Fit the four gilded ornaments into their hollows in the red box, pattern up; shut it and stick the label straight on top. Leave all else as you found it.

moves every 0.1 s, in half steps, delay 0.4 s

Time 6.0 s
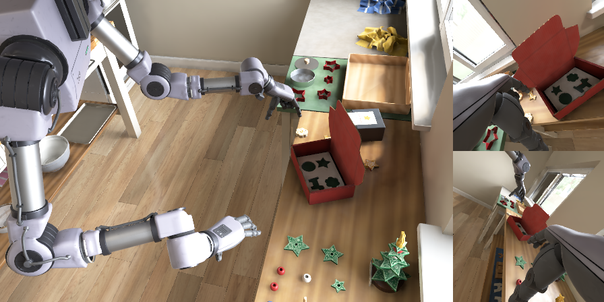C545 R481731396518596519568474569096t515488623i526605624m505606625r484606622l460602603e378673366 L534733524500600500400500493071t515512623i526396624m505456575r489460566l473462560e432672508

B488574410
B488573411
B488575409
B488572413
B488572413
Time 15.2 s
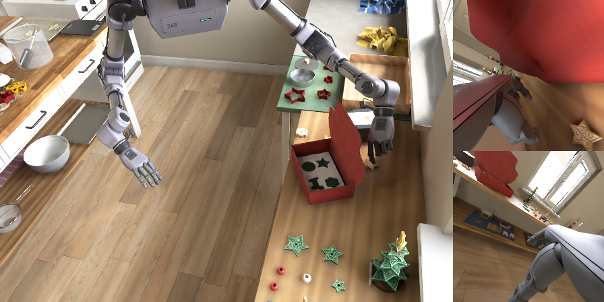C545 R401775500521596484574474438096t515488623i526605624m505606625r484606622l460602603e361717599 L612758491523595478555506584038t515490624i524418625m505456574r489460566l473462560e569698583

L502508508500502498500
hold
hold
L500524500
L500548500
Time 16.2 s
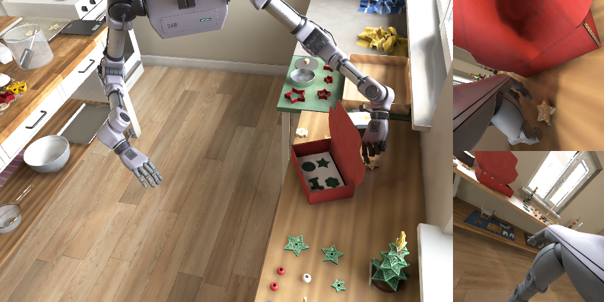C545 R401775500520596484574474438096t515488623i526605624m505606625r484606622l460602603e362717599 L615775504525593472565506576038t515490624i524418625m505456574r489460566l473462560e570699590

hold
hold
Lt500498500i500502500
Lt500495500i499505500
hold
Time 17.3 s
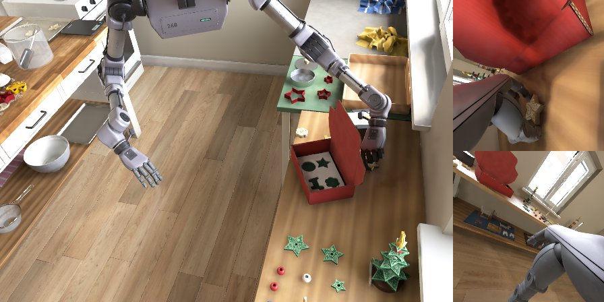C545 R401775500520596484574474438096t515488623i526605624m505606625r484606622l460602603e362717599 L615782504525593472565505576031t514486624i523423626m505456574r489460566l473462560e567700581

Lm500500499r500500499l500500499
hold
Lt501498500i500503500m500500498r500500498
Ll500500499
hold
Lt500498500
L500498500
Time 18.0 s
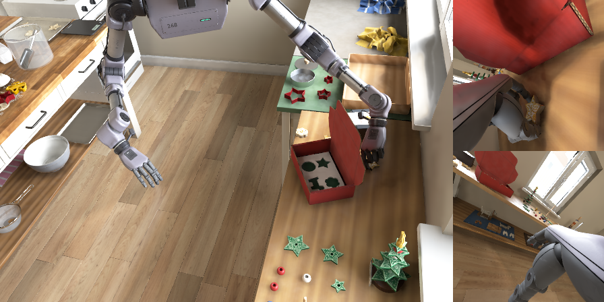C545 R401775500520596484574474438096t515488623i526605624m505606625r484606622l460602603e362717599 L615782504525593472565505576028t515484624i523426626m505456574r489460565l473462559e567700581

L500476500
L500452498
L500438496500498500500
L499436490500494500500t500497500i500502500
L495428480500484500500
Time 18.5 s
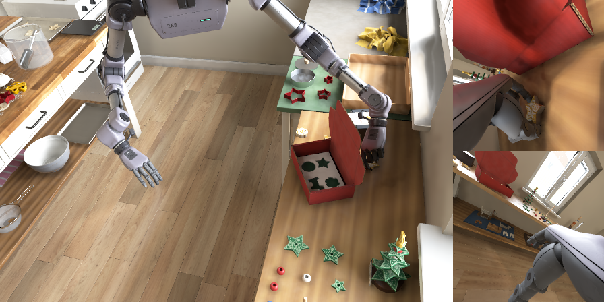C545 R401775500520596484574474438096t515488623i526605624m505606625r484606622l460602603e362717599 L615781504525593472565506576027t515484625i523427626m505456572r489460564l473462558e568700582

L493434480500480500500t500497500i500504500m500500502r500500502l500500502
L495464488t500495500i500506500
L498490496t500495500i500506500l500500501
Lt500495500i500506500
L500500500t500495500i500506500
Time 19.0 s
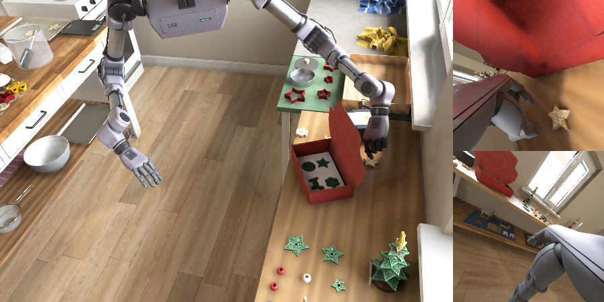C545 R401775500521596484574474438096t515488623i526605624m505606625r484606622l460602603e362717599 L614763501528593475557505582022t515480624i522431626m505456573r489460564l473462558e572698595

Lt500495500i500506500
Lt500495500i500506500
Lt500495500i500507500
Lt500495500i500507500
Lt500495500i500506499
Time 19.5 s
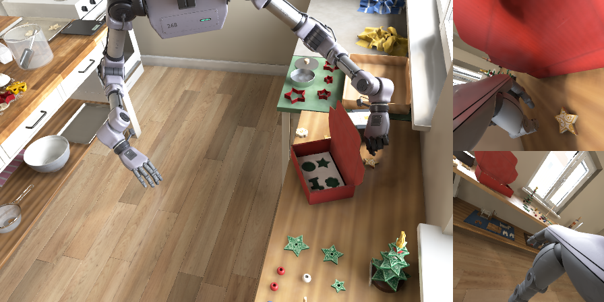C545 R401775500520596484574474438096t515488623i526605624m505606625r484606622l460602603e362717599 L614762500528593475556505583011t515474625i522439626m505456574r489460566l473462560e572698595

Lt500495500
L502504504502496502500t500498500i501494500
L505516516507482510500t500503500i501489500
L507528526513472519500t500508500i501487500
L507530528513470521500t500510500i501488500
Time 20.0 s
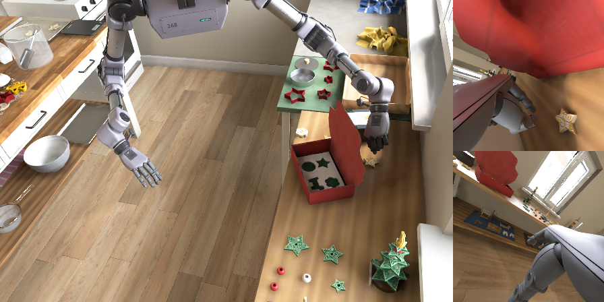C545 R401775500520596484574474438096t515488623i526605624m505606625r484606622l460602603e362717599 L614762500528593475556505583000t515466625i521449626m505456574r489460566l473462560e572698596

L507524522509476517500t500511500i501488500
L505514512506486508500t500511500i501489500
Lt500512500i501489500
Lt500512500i501489500
hold
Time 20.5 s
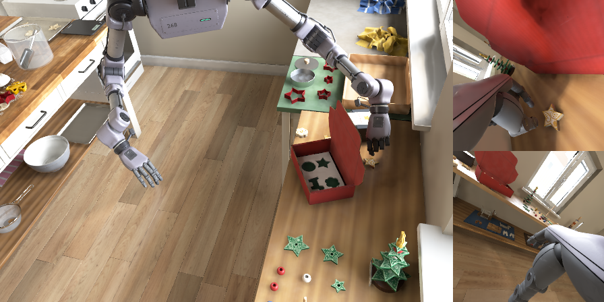C545 R401775500520596484574474438096t515488623i526605624m505606625r484606622l460602603e362717599 L615767506520597487539504592012t515473625i522434625m505456574r489460566l473462559e572699596

hold
hold
hold
hold
L500524500
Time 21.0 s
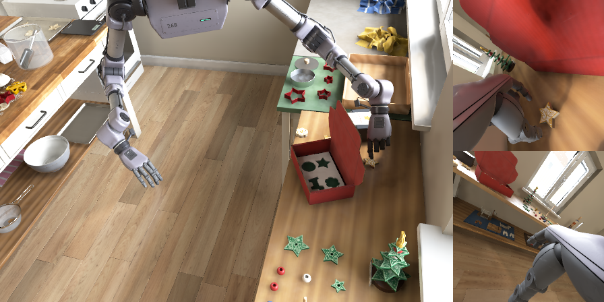C545 R401775500520596484574474438096t515488623i526605624m505606625r484606622l460602603e362717599 L615768507518598489536503593036t515489625i524418625m505456574r489460566l473462559e571699596

L500548500
L496554500
L498544500
L500536502500500500500
L500530500
L500520500
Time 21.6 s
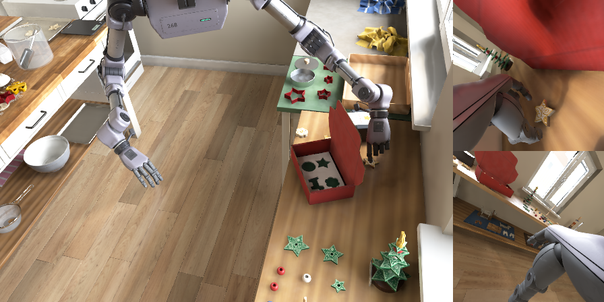C545 R401775500520597484574474438096t515488623i526605624m505606625r484606622l460602603e362717599 L615775507518598489536503593037t515490625i524418625m505456574r489460566l473462559e569701593

hold
hold
Lt500498500i500502500
Lt500495500i500505500
hold
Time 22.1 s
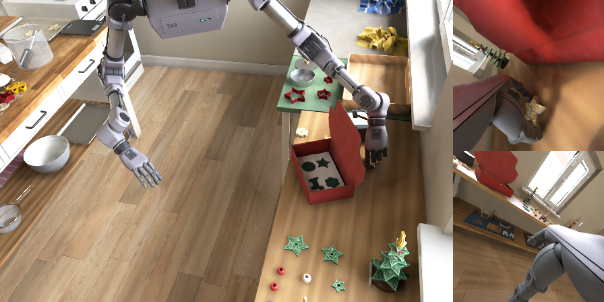C545 R401775500520596484574474438096t515488623i526605624m505606625r484606622l460602603e362717599 L615782507518598489536504593037t515489625i524418625m505456574r489460566l473462559e566702586

Lt500496500i500505500
Lt500497500i500505500
Lt500497500i500505500
Lt500496500i499504500
Lt500495500i499504500
Lt500498500i500501500
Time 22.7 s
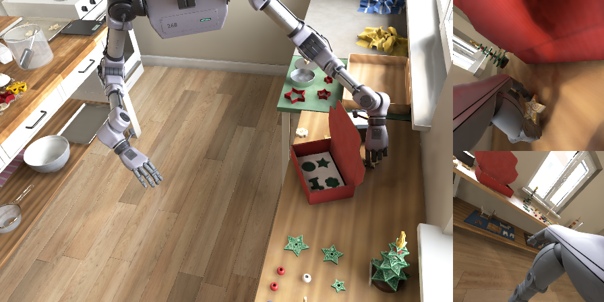C545 R401775500520596484574474438096t515488623i526605624m505606625r484606622l460602603e362717599 L615782507518598490536503593032t515487625i523423625m505456574r489460566l473462559e566702587

Lm500500499r500500499l500500499
hold
Lt501497500i500502500l500500499
Lm500500499r500500499
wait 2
L498474498
L498450494
L499438484500498502500
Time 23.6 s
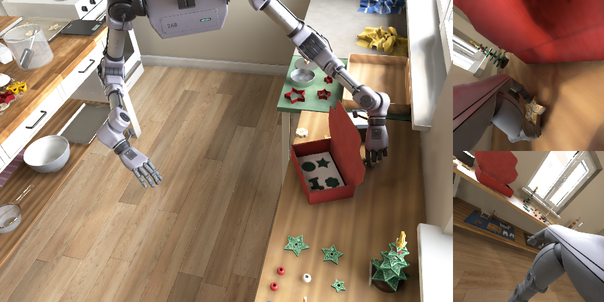C545 R401775500520596484574474438096t515488623i526605624m505606625r484606622l460602603e362717599 L615782507518598490536503593028t515485625i523427626m505456573r489460565l473462558e566702587

L494440468498496504500
L487436445498492506500i500502499
L482432431498490506500
L482430423498490506500
L482430423498490508500t500498499i500502500
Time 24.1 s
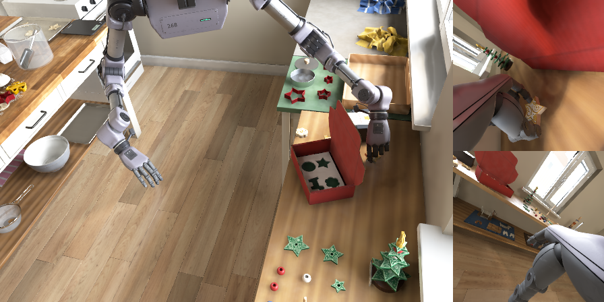C545 R401775500521596484574474438096t515488623i526605624m505606625r484606622l460602603e362717599 L615771503517598489535504594027t515485625i523427626m505456572r489460564l473462558e569701591

L482428421498488508500
L482430421498488506500
L482430421498490506500
L482428421498490508500
L482428421498488506500
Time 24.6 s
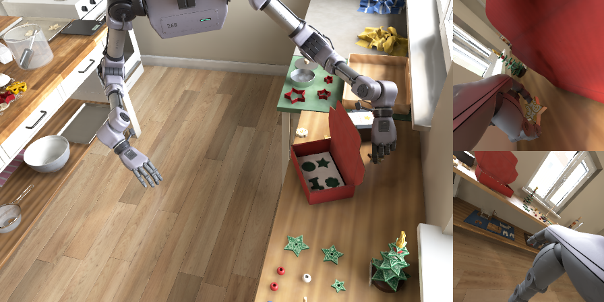C545 R401775500520596484574474438096t515488623i526605624m505606625r484606622l460602603e362717599 L610753484512599489525508596027t515484624i523428626m505456572r489460564l473462558e567700579

L480428421498488506500
L472430424498486508500
L462432430498482508500
L437448451500474502500
L413466473504464496500
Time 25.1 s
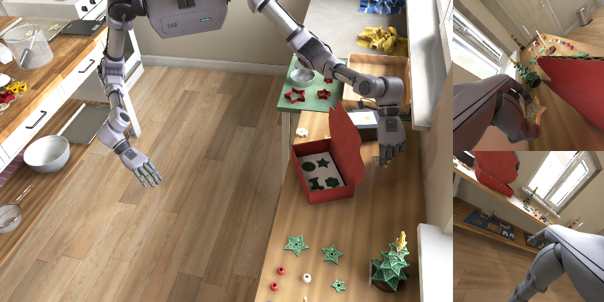C545 R401775500520596483574474438096t515488623i526605624m505606625r484606622l460602603e362717599 L606736466508599488516511598027t515484624i523428626m505456572r489460564l473462558e563696563

L398490501506462494500
L395502519504464492500
L398512531504464492500
L400518537506464492500
L409528549508460492500
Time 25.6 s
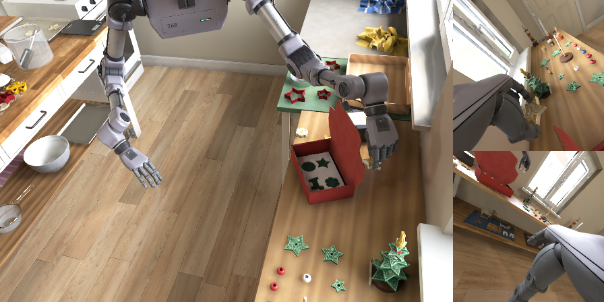C545 R401775500520597484574474438096t515488623i526605624m505606625r484606622l460602603e362717599 L587722453509599491489510599027t515484624i523428626m505456572r489460564l473462558e547699551

L427540560508458494500
L452550572506456496500
L478556575506456498500
L502562580506456498500
L514564583504458498500
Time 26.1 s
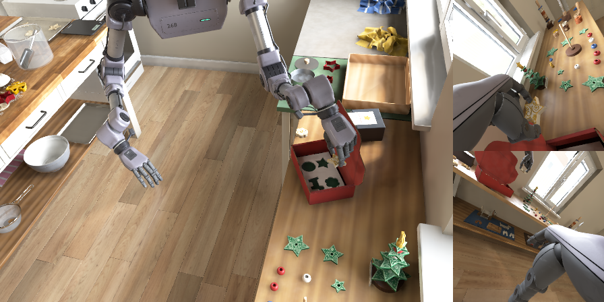C545 R401775500520597484574474438096t515488623i526605624m505606625r484606622l460602603e362717599 L566726462517599499460508591027t515484624i523428626m505456572r489460564l473462558e527711554

L520564585504460500500
L522566585504462500500
L522564583504462500500
L520564581504462500500
L516554569504462500500
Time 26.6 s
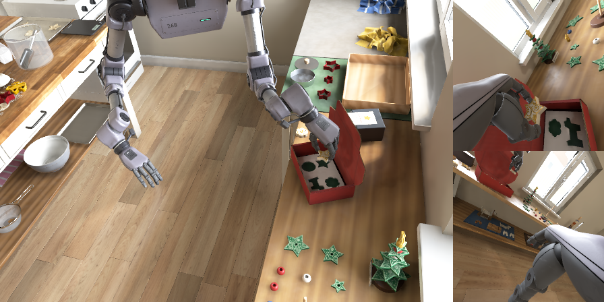C545 R401775500520597484574474438096t515488623i526605624m505606625r484606622l460602603e362717599 L563743485516598509426505567027t515484624i523428626m505456572r489460564l473462558e515721571

L513544557504464498500
L510544543502476500500
L508546532502492500500
L505548520
L502544508
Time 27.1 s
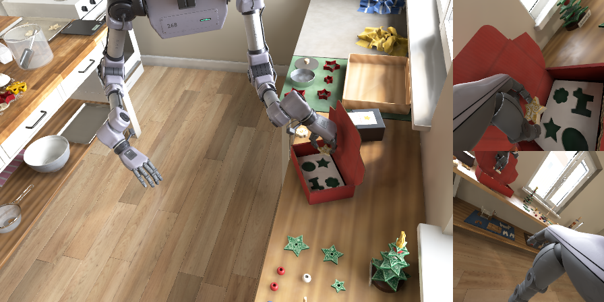C545 R401775500520596484574474438096t515488623i526605624m505606625r484606622l460602603e362717599 L568758504511598517408504539027t515484624i523428626m505456572r489460564l473462558e516725583

L498528500
hold
L500500500
hold
L500502500
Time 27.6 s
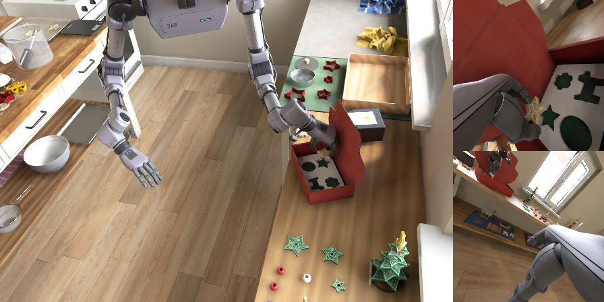C545 R401775500520596484574474438096t515488623i526605624m505606625r484606622l460602603e362717599 L569768509511598518407504535027t515484624i523428626m505456572r489460564l473462558e516725587

L498520500
L496536500500502500500
L496538502
L498530502
L500522500
L500516500
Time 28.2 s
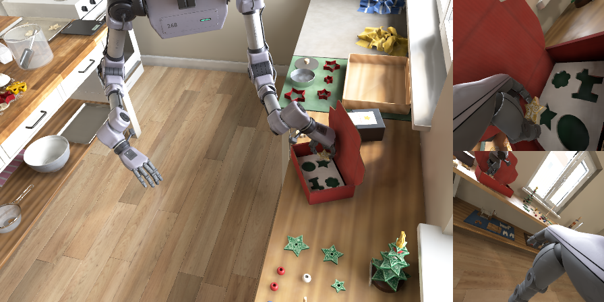C545 R401775500520596484574474438096t515488623i526605624m505606625r484606622l460602603e362717599 L569772509511598518407504536027t515484624i523428626m505456572r489460564l473462558e516725588

L500514500
L500512500
L500508500
hold
hold
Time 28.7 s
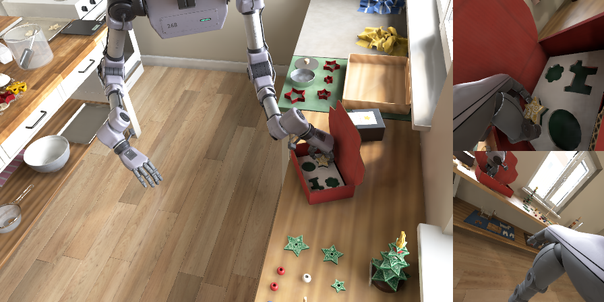C545 R401775500520596484574474438096t515488623i526605624m505606625r484606622l460602603e362717599 L568778509511598518407504536027t515484624i523428626m505456572r489460564l473462558e515726588

Lt500499500i500501500
Lt501500500i500499500
Lt500501500
Li500499500
Lt500502500i500499500
Lt500502500i500498500
Lt500506500i500494500
Lt500507500i501491500m500500501r500500501l500500501
Lt501507500i501494500
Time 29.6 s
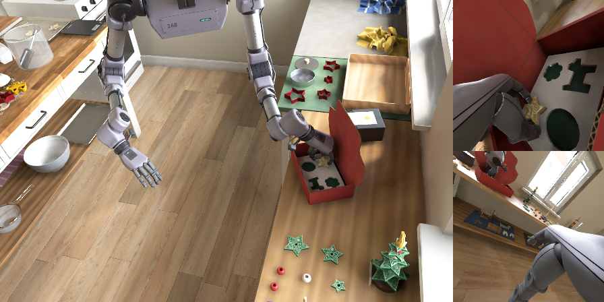C545 R401775500520596484574474438096t515488623i526605624m505606625r484606622l460602603e362717599 L568779509511598518407504536028t515485624i523427626m505456572r489460564l473462558e515726588

hold
Lm500500501r500500501
hold
hold
Lt500500501
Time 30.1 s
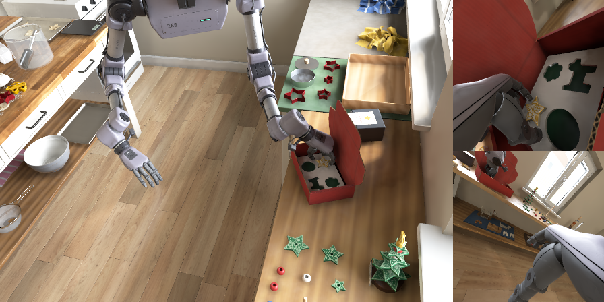C545 R401775500520596484574474438096t515488623i526605624m505606625r484606622l460602603e362717599 L568779509511598518407504536038t515491624i524419626m505456573r489460565l473462559e515726588

hold
L500486500t500499501
L500462502
L498440504t500497500
L495430510t500497499
L487436527500508502500t500501499i500503500
L477450551498522504500t500499500i499507500
L470464573496534504500t500496500i499510500
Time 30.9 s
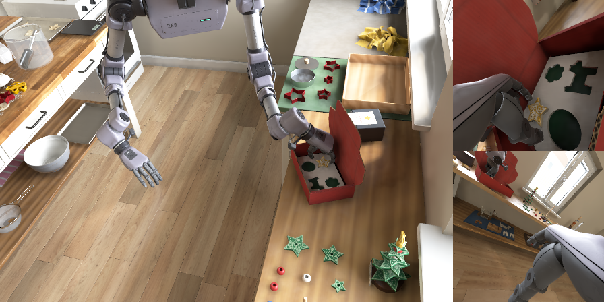C545 R401775500520596484574474438096t515488623i526605624m505606625r484606622l460602603e362717599 L568776509511598518407504536040t515492625i524419626m505456574r489460566l473462559e515726588

L463468586494538506500t500491500i499507500
L461470590494538506500t500489500i500505500
L461468594494538506500t500490500i500504500
L473476595494542506500t500498500i500505499
L491488600494546508500t501487497i499517495m500500498r500500498l500500498
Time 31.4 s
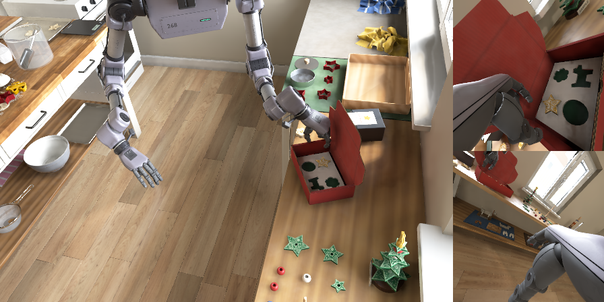C545 R401775500521596484574474438096t515488623i526605624m505606625r484606622l460602603e361717599 L564761519511598514413503549033t515489625i523425626m505456574r489460566l473462559e514727602

L519506593496544508500t500499500i500499500m500500501r500500501l500500501
L548526577498534506500t500497500i500499501m500500501r500500501l500500501
L569542556498526506500t499503501i501491502m500500501r500500501
L580550538498522506500
L585552526498524506500
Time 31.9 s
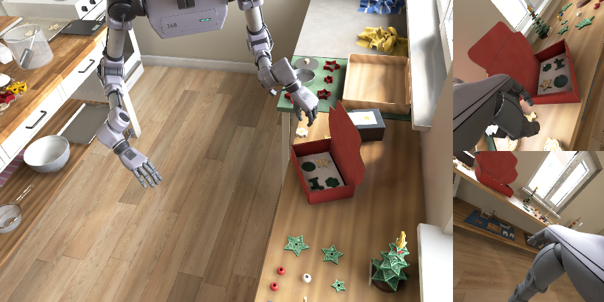C545 R400775500521597484574474438096t515488623i526605624m505606625r484606622l460602603e361717599 L556755545510599504439503579010t516474623i522440623m505456573r489460565l473462558e530710647

L587552513498526506500
L575540484498530508500
L547516442498532508500
L520496421498530506500
L504490426498522504500
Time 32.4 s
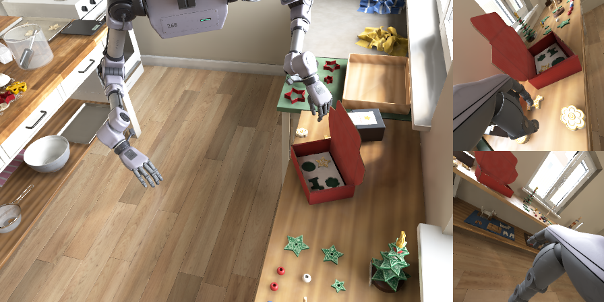C545 R401775500521596484574474438096t515488623i526605624m505606625r484606622l460602603e361717599 L575766557506600500460502592017t515476624i522431625m505456574r489460566l473462560e571676648

L498492454500514502500
hold
L498500496
hold
hold
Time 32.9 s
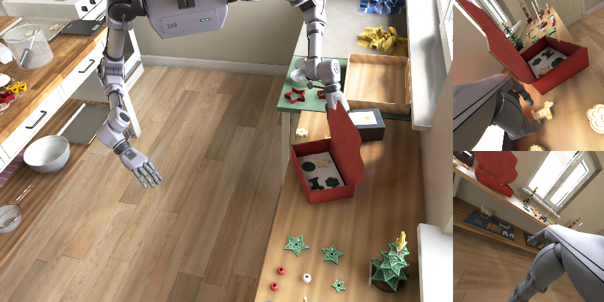C545 R401775500520596483574474438096t515488623i526605624m505606625r484606622l460602603e362717599 L584769543500600498482502598017t515476624i522431625m505456574r489460566l473462560e573682639

L500524500
L500546502
L498554502
L498544500
L502536500
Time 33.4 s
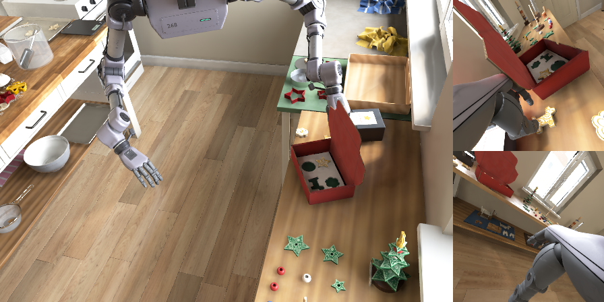C545 R401775500520596484574474438096t515488623i526605624m505606625r484606622l460602603e362717599 L583768542500600498484502599017t515476624i522431625m505456574r489460566l473462560e573683639

L500532500
L500518500
hold
hold
L500500500t500498500
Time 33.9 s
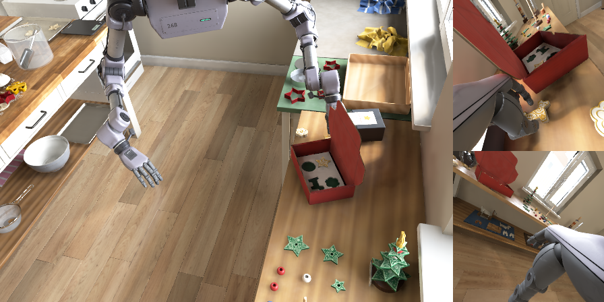C545 R401775500520596484574474438096t515488623i526605624m505606625r484606622l460602603e362717599 L583780542499600498484502599017t515476624i522431625m505456574r489460566l473462560e563696638

Lt500495500i500503500
Lt500495500
Lt500496500i500503500
Lt500496500i500503500
Li500503500
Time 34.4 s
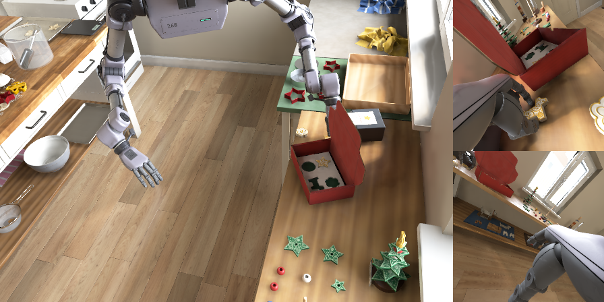C545 R401775500520596484574474438096t515488623i526605624m505606625r484606622l460602603e362717599 L583782542500600498484502599016t515475624i522431625m505456574r489460566l473462560e561698637

Lt500496500i500503500
Lt500496500i500503500
Lt500499500i500501500
Lm500500499r500500499l500500499
Lm500500498r500500498
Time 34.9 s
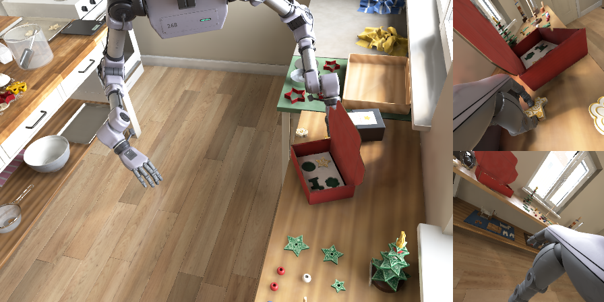C545 R401775500520596484574474438096t515488623i526605624m505606625r484606622l460602603e362717599 L583782542500600498484502599007t515468624i522436625m505456574r489460566l473462560e561698637

Lt501498500i500502500l500500498
hold
hold
Lt500498499
L500496500
L502474502
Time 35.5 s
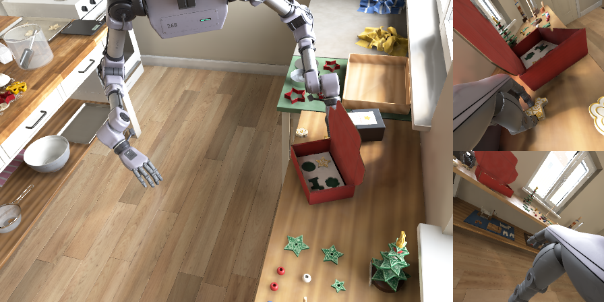C545 R401775500520596484574474438096t515488623i526605624m505606625r484606622l460602603e362717599 L583782542500600498484502599006t515468625i522437626m505456572r489460564l473462558e561698637

L502452506500498500500
L503448522500488500500
L498456538500476500500i500502499
L479460551500466500500
L461460554500460500500
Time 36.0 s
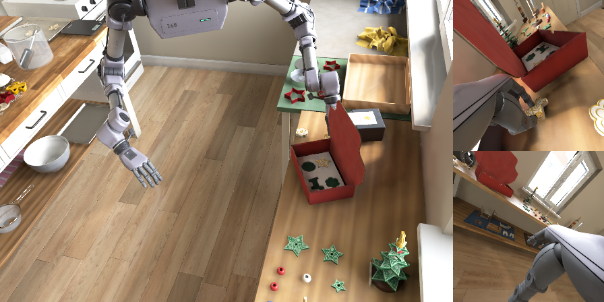C545 R401775500520597484574474438096t515488623i526605624m505606625r484606622l460602603e362717599 L583779542500600498484502599005t515467624i522437626m505456572r489460564l473462558e563696638

L442460539500456500500
L427460520498454500500
L414460505500456502500
L406458497500458502500
L415462478500460500500
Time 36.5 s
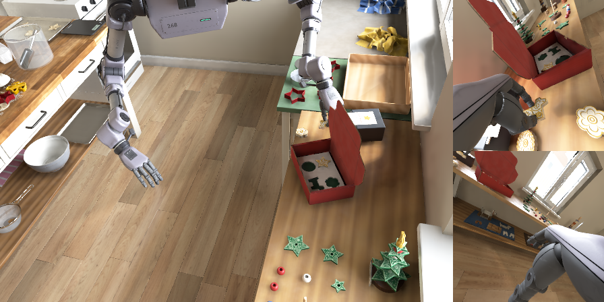C545 R401775500521596484574474438096t515488623i526605624m505606625r484606622l460602603e361717599 L577766553501600498455502589005t515467624i522437625m505456572r489460564l473462558e570678647

L426470458500462500500
L443480441502460500500
L468490432502456500500
L488500421502454500500
L501506408500456500500
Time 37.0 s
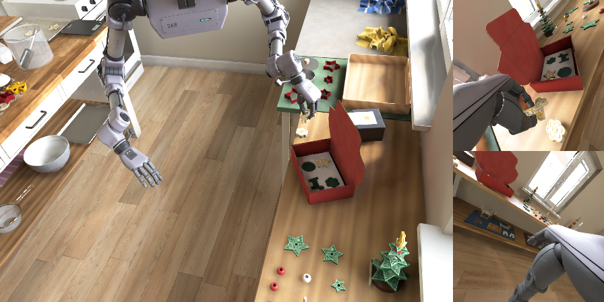C545 R401775500520597484574474438096t515488623i526605624m505606625r484606622l460602603e362717599 L558757552501600498428503569005t515467624i522437625m505456572r489460564l473462558e538702653

L509510398500458500500
L514510395500458500500t501499500
L516512391500460500500
L516512393500462498500
L514512395500460498500
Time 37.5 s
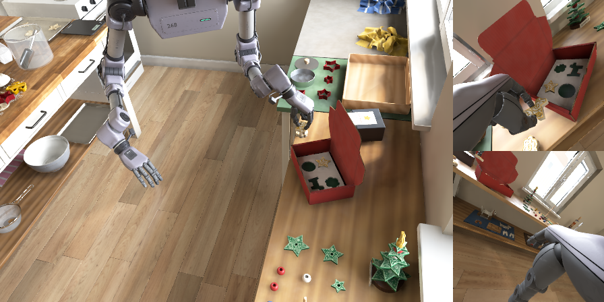C545 R401775500520597483574474438096t515488623i526605624m505606625r484606622l460602603e362717599 L552756532501600499407502537005t515467624i522437625m505456572r489460564l473462558e503724621

L514510393500460500500
L513510399500460500500
L513510413500460500500
L510514432500468500500
L507522448498482500500
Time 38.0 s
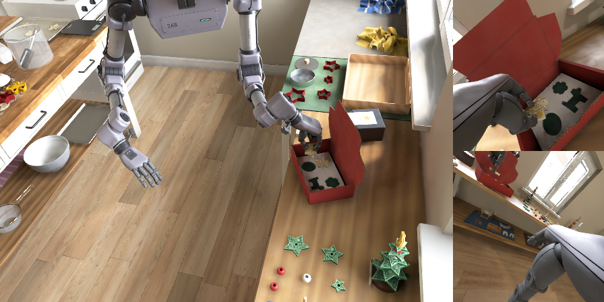C545 R401775500520597483574474438096t515488623i526605624m505606625r484606622l460602603e362717599 L556759504502600500400502501006t515468624i522437625m505456572r489460564l473462558e505725585

L504532466
L501542482t500498500
L500536496
L500520500500500500500
hold
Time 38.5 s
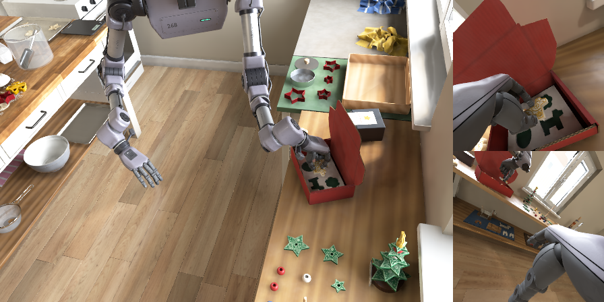C545 R401775500520596483574474438096t515488623i526605624m505606625r484606622l460602603e362717599 L558764484502600500403502475006t515468624i522437625m505456572r489460564l473462558e510715557

hold
hold
L498520502
L494538500500498500500
L494540500500496500500
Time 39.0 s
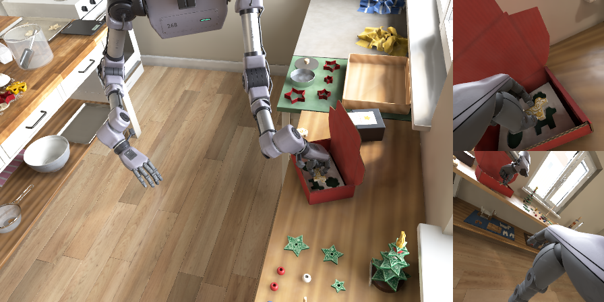C545 R401775500520596484574474438096t515488623i526605624m505606625r484606622l460602603e362717599 L558769484502600500403502475005t515467625i522437625m505456572r489460564l473462558e510714556

L496528498
L498520498
L498516500
L498514500
L500514500
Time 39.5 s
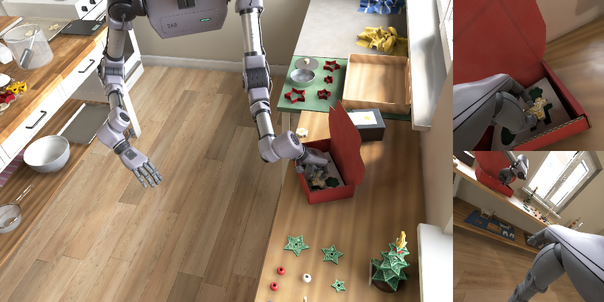C545 R401775500520596484574474438096t515488623i526605624m505606625r484606622l460602603e362717599 L558776484502600500404502473005t515467625i522437625m505456572r489460564l473462558e510713554

hold
hold
hold
Li500501500
Lt500499500
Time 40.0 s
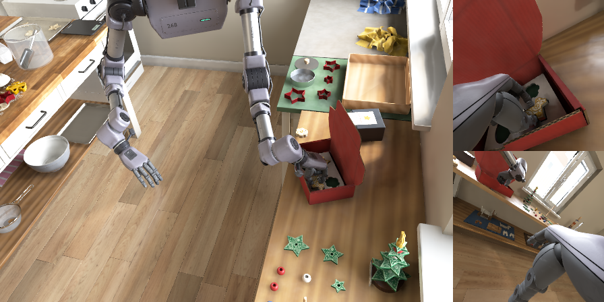C545 R401775500520596484574474438096t515488623i526605624m505606625r484606622l460602603e362717599 L557779484502600500404502473005t515467625i522437625m505456572r489460564l473462558e510713553

Lt500501500i500499500
hold
Lt500502500i500499500
Lt500502500i500499500
Lt500504500i500497500
